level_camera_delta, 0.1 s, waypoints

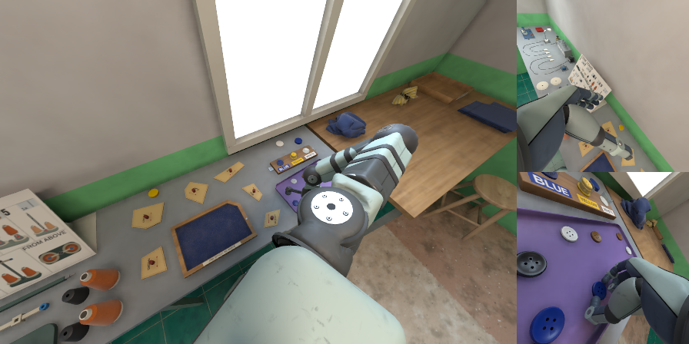R 231 704 372, 0 100 0, 59 0 81, 17, tips 14 18 91, 14 57 92, 5 37 62, -8 34 55. L -398 81 98, 7 56 82, 89 -40 20, 81, tips 13 10 103, 18 -89 104, 3 -89 105, -11 -90 102. Base. Head -50 54. Camera 706, 0 81 59, 100 0 0

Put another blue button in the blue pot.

R500498500500498501494t500503500i500498500m500500500r500500500 L500500500500500500500 B500500500 E502498
